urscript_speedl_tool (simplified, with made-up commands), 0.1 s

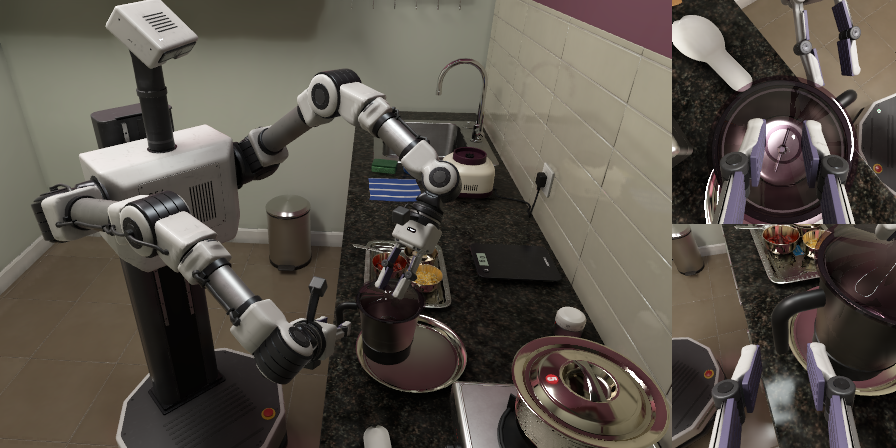R -2 642 713, 33 49 81, 94 -6 -35, 36. L 107 570 746, -44 76 -47, -73 0 68, 28. Camera 801, 0 50 86, 100 0 0

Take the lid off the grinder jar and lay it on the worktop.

right: speedl(in_tool([0.004, -0.015, -0.003, 0.00, 0.00, 0.00]), a=5)
right: rq_move(160)
left: speedl(in_tool([0.000, 0.000, 0.000, 0.00, 0.00, 0.00]), a=5)
left: rq_move(255)
